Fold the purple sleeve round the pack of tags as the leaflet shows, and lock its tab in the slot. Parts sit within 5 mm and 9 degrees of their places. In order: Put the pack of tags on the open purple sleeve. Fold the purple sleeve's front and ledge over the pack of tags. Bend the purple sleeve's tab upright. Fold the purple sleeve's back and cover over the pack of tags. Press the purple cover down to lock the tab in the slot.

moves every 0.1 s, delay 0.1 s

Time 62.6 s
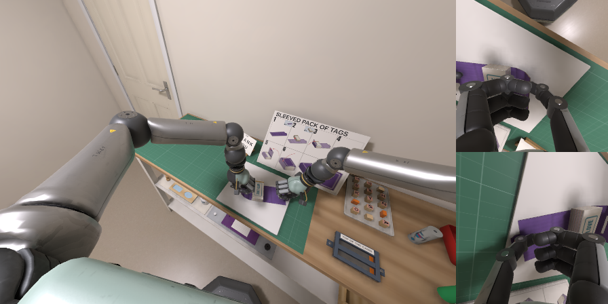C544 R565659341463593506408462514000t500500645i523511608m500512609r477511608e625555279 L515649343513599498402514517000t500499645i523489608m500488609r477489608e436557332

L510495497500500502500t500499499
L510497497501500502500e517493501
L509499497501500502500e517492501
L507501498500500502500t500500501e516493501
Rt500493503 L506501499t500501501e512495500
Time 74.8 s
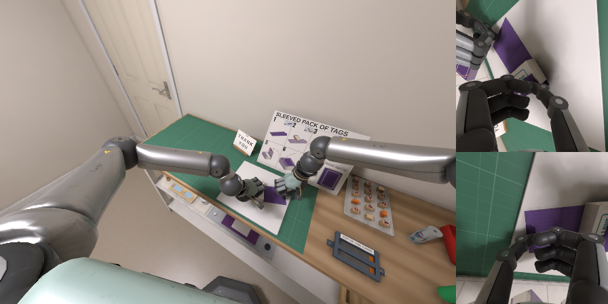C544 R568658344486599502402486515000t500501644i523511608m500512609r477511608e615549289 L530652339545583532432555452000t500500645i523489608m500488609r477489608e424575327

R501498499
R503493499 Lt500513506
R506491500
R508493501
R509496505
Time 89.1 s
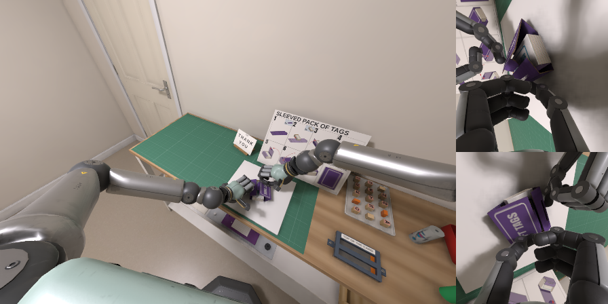C544 R545646352456587523423450539000t500500645i523511608m500512609r477511608e622557281 L523654346562561550453580462000t500499645i523489608m500488609r477489608e402586313

R519502493502500505500 L498500499
R521509492504500508500 L499500499
R519515492505500509500 L499500499500499500500
R515517492505500509500e511514482 L499500500499499501500
R510518493503500506500 L499500500
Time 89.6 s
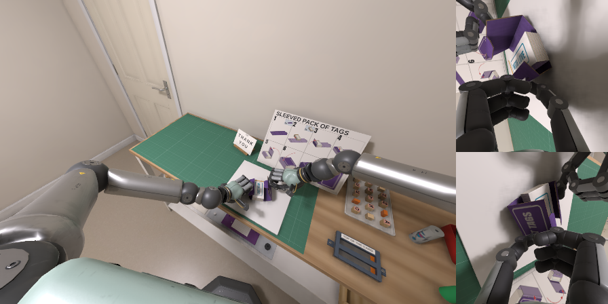C544 R555649349447580527428440536000t500500645i523511608m500512609r477511608e630561270 L521655346561561551453580461000t500500644i523489608m500488609r477489608e402586313

R505515495
R501509497 Lt500500501
hold
hold
R500499499
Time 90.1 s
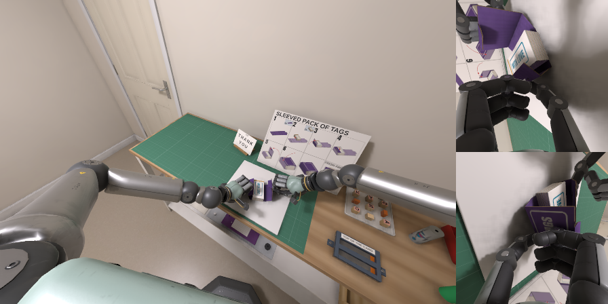C544 R558656347443577529432436535000t500500645i523511608m500512609r477511608e632565267 L521655346561562550453579460000t500500645i523489608m500488609r477489608e402586313

R499499499
R496501500 L500499499501500499500
R492502500 Lt500500499
R493499500500500499500 L500499498501500499500
R495495500499500498500 L501498499
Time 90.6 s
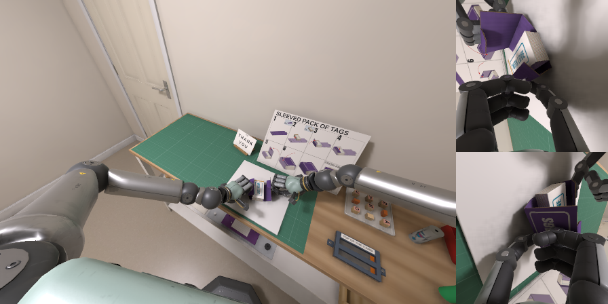C544 R556656348443577529432436535000t500500645i523511608m500512609r477511608e631565268 L521655346561561551453579461000t500500645i523489608m500488609r477489608e402586313

R495494500499500497500 L502498498
R494494500498500496500 L503498499
R494494500498500496500 L503498499
R494494501498500496500 L502498499
R493495500498500496500 L502499499t500499500
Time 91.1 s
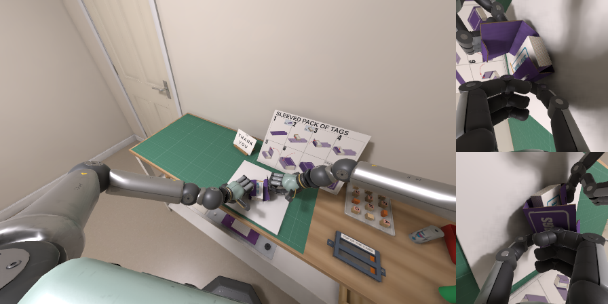C544 R554654348447581527428441536000t500500645i523511608m500512609r477511608e630563271 L523654346561560551454580461000t500500645i523489608m500488609r477489608e402587313

R493496500498500496500
R494496500498500496500 L501499498
R494497500498500496500
R494498500498500496500 L501499499
R494499500 Lt500499500
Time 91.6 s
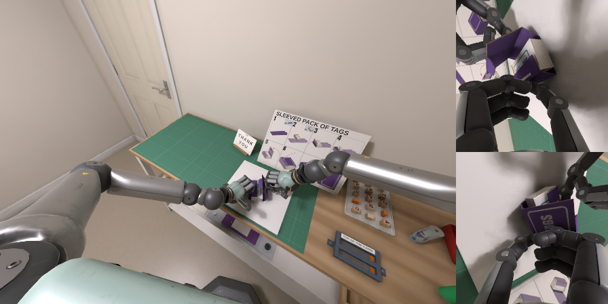C544 R551652348453585524424448539000t500500645i523511608m500512609r477511608e627561276 L523654346561560551454580461000t500500645i523489608m500488609r477489608e403587314

R494499500 L501499499
R495500500
hold
R498500499
R498499499
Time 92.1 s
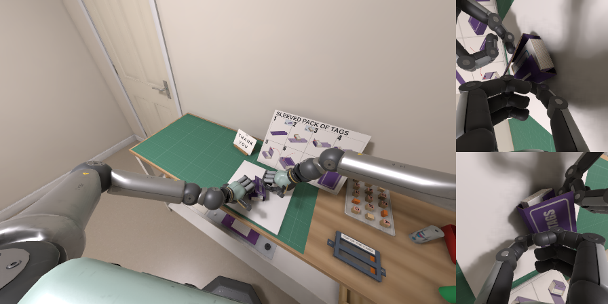C544 R548652349455586523423450539000t500500645i523511608m500512609r477511608e625560278 L524654346561560551454580461000t500500645i523489608m500488609r477489608e403587314

hold
hold
hold
L500501500
R499500499 L500502501
R498500499t500501499 L500503502500500501500
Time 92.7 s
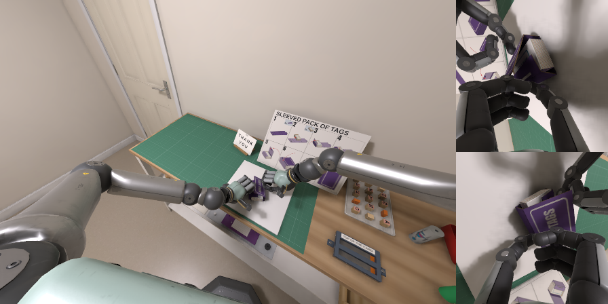C544 R548652349455586523423450539000t500500645i523511608m500512609r477511608e624560278 L524654346561560551454580461000t500500645i523489608m500488609r477489608e403587314

L500503502499500502500
R497500498 L501502501
Rt500502499 L501501501
Lt500501500i500499501e504497504
hold
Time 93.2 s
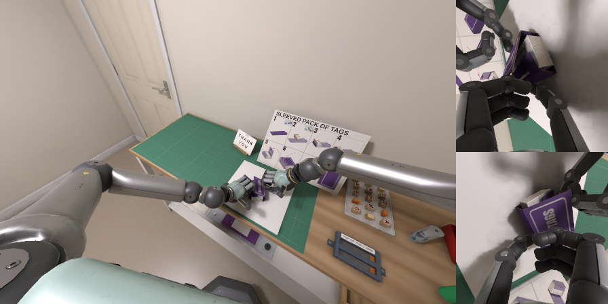C544 R548652349455587523423450539000t500499645i523511608m500512609r477511608e624561278 L523656347561561551453579461000t500499645i523490607m500488609r477489608e404587314

Rt500503499
hold
L501501499500501500500t500501501i500498502
Rt500504499 L500501500500508500500
L500500500501515499500
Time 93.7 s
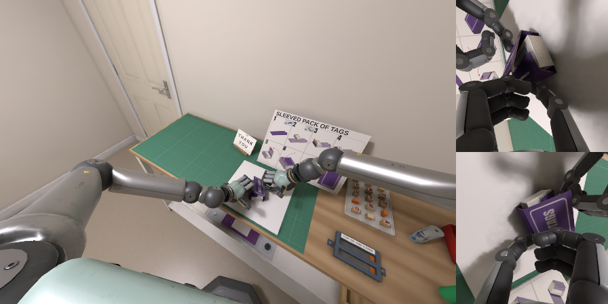C544 R548652349455587523423450539000t500499645i523511608m500512609r477511608e624561278 L523656347561561550453579461000t500499645i523489607m500488609r477489608e404586315

L500500500501517500500t500502501
L500500500500516500500
R498499499 L500500500500515500500
L499500500500513501500
L499500500500508501500i500501500
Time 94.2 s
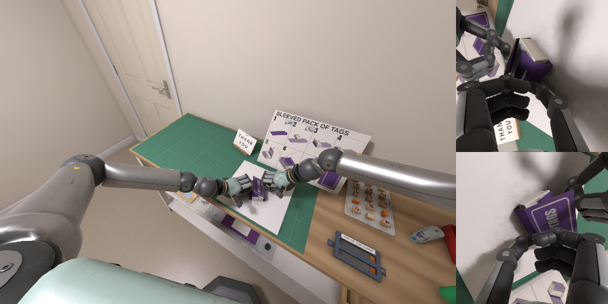C544 R547652349455586523423450539000t500501645i523511608m500512609r477511608e624561278 L524656348574560531445580477000t500500645i523488609m500488609r477489608e401581315

L500499500500503500500i500501499
hold
Rt500501499
hold
hold
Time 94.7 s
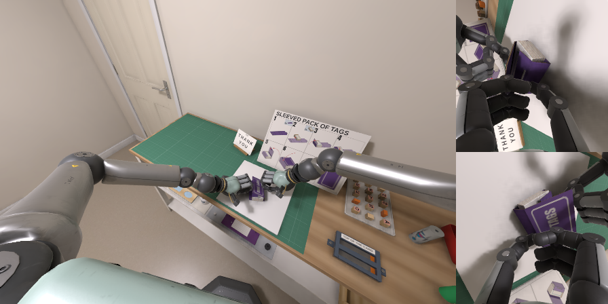C544 R547652349455586523423450539000t500501645i523511608m500512609r477511608e624561279 L523656348576560526443580481000t500500645i523489608m500488609r477489608e400580315

Rt500500499
hold
R501499501500497500500 L498499497500497500500
R503498502500494500500 L496498496500494500500
R505498501 L495498496500492500500
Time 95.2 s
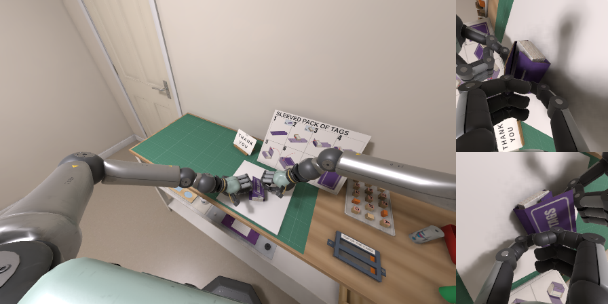C544 R547652349455586522422450538000t500501644i523511608m500512609r477511608e624561279 L523656347575560527443580480000t500501645i523489608m500488609r477489608e400580315

R506499499t500500501 L496498496500492500500e499501499
R506500498 L496498496500490500500
R506501499 L497498496500488500500t500499500
R506502499e500497500 L497499497500487501500
R506502499t500499500 L498500497500487501500
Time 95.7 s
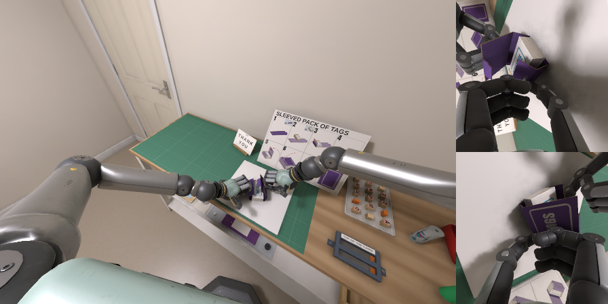C544 R550652349454586520421450535000t500501645i523511608m500512609r477511608e625560278 L521655346569560540448580470000t500501646i523489608m500488609r477489608e399582313

R506499500501499502500 L499500497500488501500t500499499
R507496501502499505500 L500501497500490500500
R504491503503500505500 L500500498500492500500
R500488504502501504500 L500499498500495500500
R497489503501500503500 L500499499500498500500
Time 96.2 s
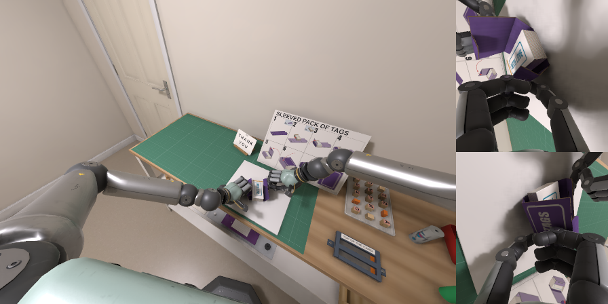C544 R553651350449583522424445533000t500500645i523511608m500512609r477511608e627560275 L520656345559562553454579459000t500500645i523489608m500488609r477489608e401587312

R497492502 L500499499500499500500
R498495501
hold
hold
R498498499 L500500499501500499500
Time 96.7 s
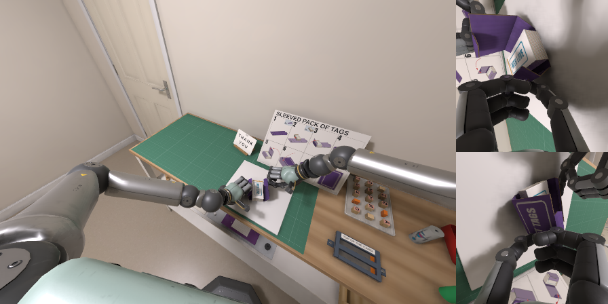C544 R553648352447582523425442533000t500500645i523511608m500512609r477511608e627559275 L520655345557562554455579458000t500500645i523489608m500488609r477489608e402587313

R496497499
R494497499500500499500 L500499499501500499500
R492498500499500498500 L501498499
R492499500499500497500 L501498498
R492500500 L502498498
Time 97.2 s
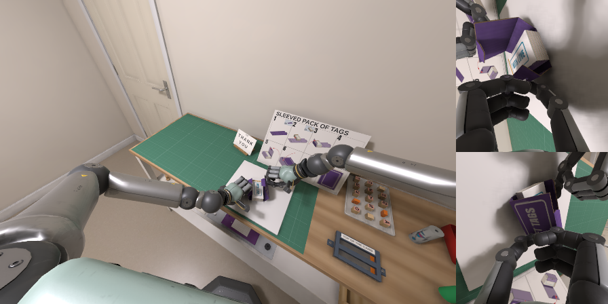C544 R550647352448583522424444533000t500500645i523511608m500512609r477511608e626559277 L520655345558560555456580459000t500500645i523489608m500488609r477489608e402588312

R493501499499500498500 L502498499
R493501499499500498500 L502499499t500500501
R493501500499500498500 L502499499
R494501500499500498500 L502498499
R496501500499500497500 L502498499
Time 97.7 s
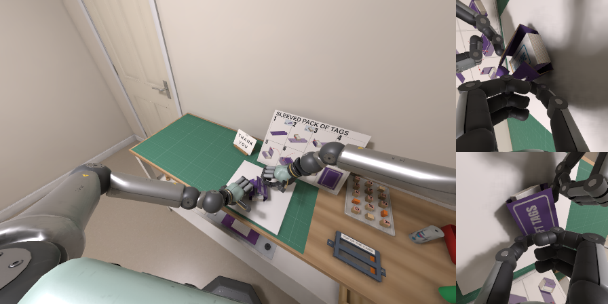C544 R547648352452585521422447534000t500500645i523511608m500512609r477511608e623558280 L522655345558560555456580459000t500500645i523489608m500488609r477489608e403588313

R497501499t500501500
L501499499t500500499
hold
R500499499t500500501
hold
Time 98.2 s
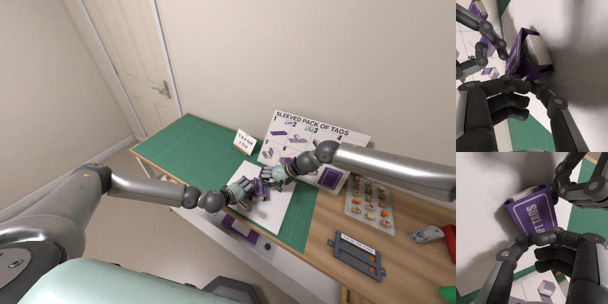C544 R545648352454586520421450535000t500501645i523511608m500512609r477511608e621558282 L522654345558560555456580459000t500500645i523489608m500488609r477489608e403588313

hold
R500500499t500499500 Lt500499500
R501501499 L501500499
R502501499 L502500499
R501501499
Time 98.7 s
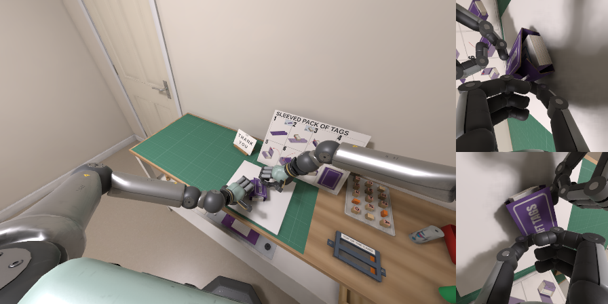C544 R546649352454586520421450535000t500501645i523511608m500512609r477511608e621558282 L523654345558560555456580459000t500500645i523489608m500488609r477489608e404588313

hold
R500500499t500498501 L500499499
hold
hold
hold
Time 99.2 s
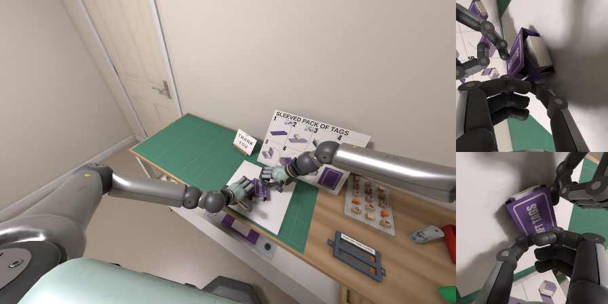C544 R546649352454586520421450535000t500501645i523511608m500512609r477511608e622559282 L523654345558560555456580459000t500500645i523489608m500488609r477489608e404589313

hold
Rt500498501
Lt500500499
R498500499
R497500499
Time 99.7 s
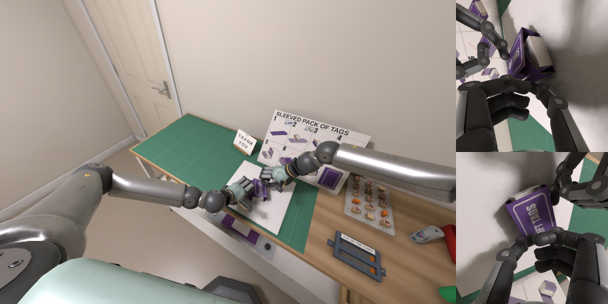C544 R546649352454586520421450535000t500500645i523511608m500512609r477511608e622559282 L523654345558560555456580459000t500500645i523489608m500488609r477489608e404589313

R496500499
R496500499
R495500499
R495501499 Lt500500501
R496501499 L499499499
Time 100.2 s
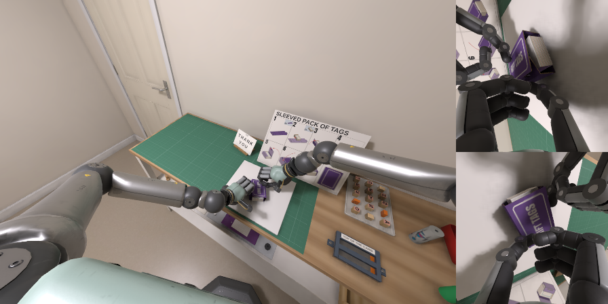C544 R544649353454586520421450535000t500500645i523511608m500512609r477511608e621559283 L523654345558560555456580459000t500500644i523489608m500488609r477489608e404589313

R497501499
hold
L500500499
hold
hold
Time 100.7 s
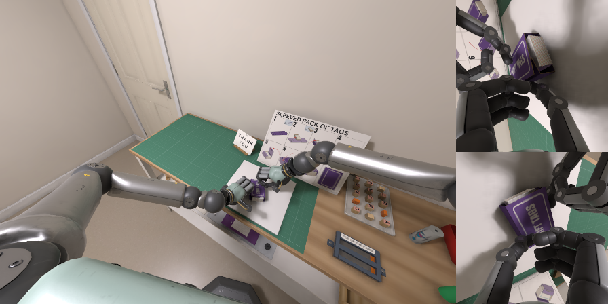C544 R543650353454586520421450535000t500500645i523511608m500512609r477511608e620559283 L523654345558560555456580459000t500500645i523489608m500488609r477489608e404589313

hold
R501501499
R502501499
R502502499
R502502499 L499499499
R502502499t500497501
R502502499
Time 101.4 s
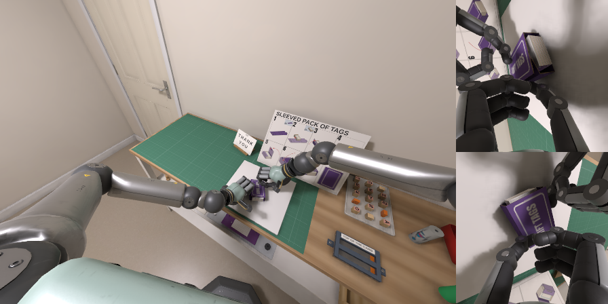C544 R543650353454586520421450534000t500501645i523511608m500512609r477511608e620560283 L522654345558560555456580459000t500500645i523489608m500488609r477489608e403589313

hold
Rt500496502
hold
Rt500495502
Rt500495503
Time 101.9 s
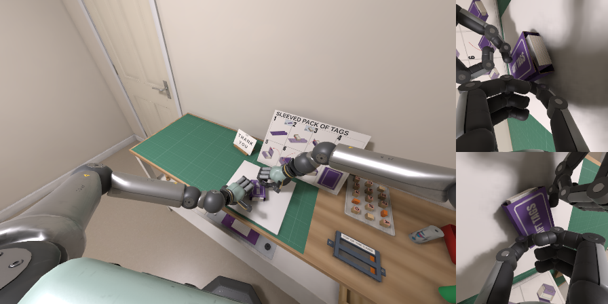C544 R544650353454586520421450534000t500501644i523511608m500512609r477511608e620560283 L522654345558560555456580459000t500500645i523489608m500488609r477489608e403589313

hold
Rt500495503
Rt500495503
R500501499500500499500
R498501499499500497500
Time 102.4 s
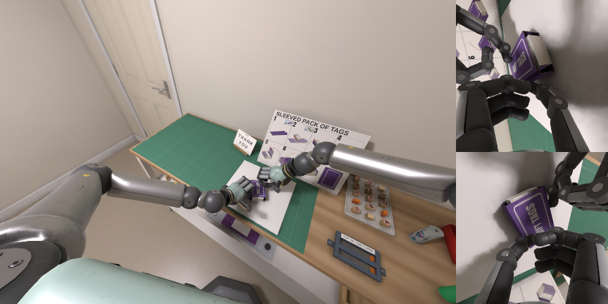C544 R544650353454586520421450534000t500501645i523511608m500512609r477511608e620560283 L522654345558560555456580459000t500500645i523489608m500488609r477489608e403588313

R495500500498500496500t500495502
R492500500497500494500t500495502
R490500500497500492500t500495502e480492519
R489500500497500491500e477490519 Le502497503
R490500500496500491500e476492518
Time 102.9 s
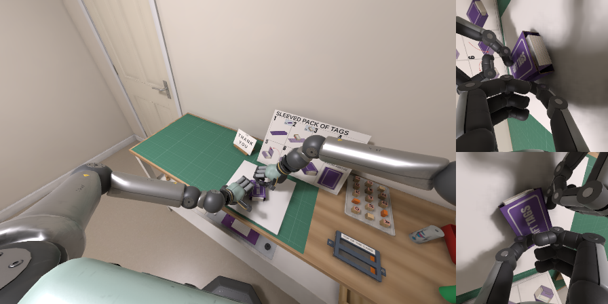C544 R541649353463591516416460536000t500499645i523511608m500512609r477511608e615556288 L522654345558560555456580459000t500500645i523489608m500488609r477489608e403588313

R492501500496500492500t500497502e477495516
R494502500497500494500e481497513
R497504499499500496500t500498501e488498508
R499505499 Lt500500499
R500506499
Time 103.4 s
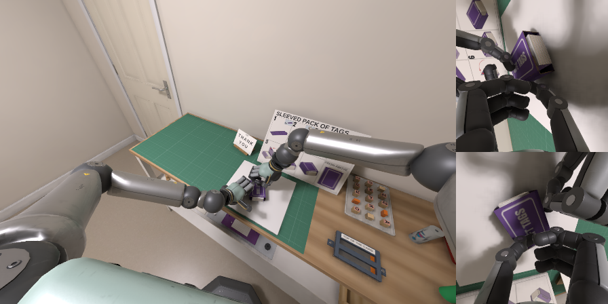C544 R538649354473596512412471538000t500499645i523511608m500512609r477511608e606553295 L522654345558560555456580459000t500500645i523489608m500488609r477489608e404588314

R500506499t500497502
R500506499
hold
Lt500499500
Rt500495504
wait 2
R499506499t500494504 Lt500499500
Rt500493504
R499507499
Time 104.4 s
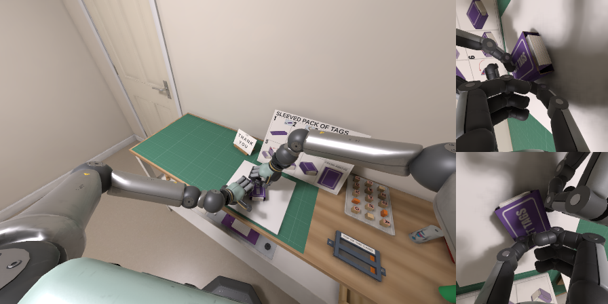C544 R538650354473596512412471538000t500502644i523511608m500512609r477511608e606553295 L522654345558560555456580459000t500500645i523489608m500488609r477489608e404588314

Rt500492504
Rt500491505
hold
Rt500490505 Lt500499500
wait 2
R500504499t500489505
R501500499 L500500500t500499500
R501497499t500489505
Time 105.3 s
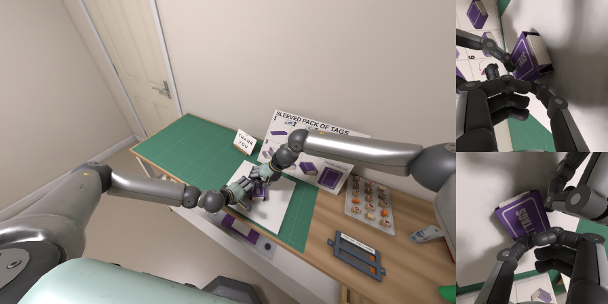C544 R538650354473596512412470538000t500502644i523511608m500512609r477511608e606553295 L522654345558560555456580459000t500500645i523489608m500488609r477489608e404588314

R502496498
R502497498
Lt500501500
hold
Rt500497502
